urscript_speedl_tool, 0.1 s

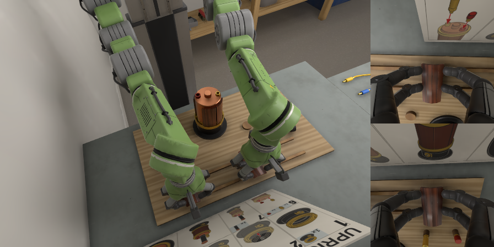R -65 588 170, 0 100 0, -94 0 -35, 35, tips 18 -26 130, 18 24 130, -18 24 130, -18 -25 130. L 127 590 241, 0 100 0, -94 0 -35, 35, tips 19 26 130, 18 -25 130, -18 -25 130, -18 25 130. Base. Camera 620, -11 81 57, 99 13 0

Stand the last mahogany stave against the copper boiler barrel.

speedl(in_tool([-0.014, 0.001, -0.153, 0.09, 0.11, -0.08]), a=5) # right
rq_move(216) # right
set_thumb([0.000, 0.000, 0.000]) # right
set_index([0.000, 0.000, 0.000]) # right
set_middle([0.000, 0.000, 0.000]) # right
set_ring([0.000, 0.000, 0.000]) # right
speedl(in_tool([-0.001, -0.004, -0.155, -0.09, 0.11, 0.09]), a=5) # left
rq_move(215) # left
set_thumb([0.000, 0.000, 0.000]) # left
set_index([0.000, 0.000, 0.000]) # left
set_middle([0.000, 0.000, 0.000]) # left
set_ring([0.000, 0.000, 0.000]) # left
set_base([0.000, 0.000, 0.00])
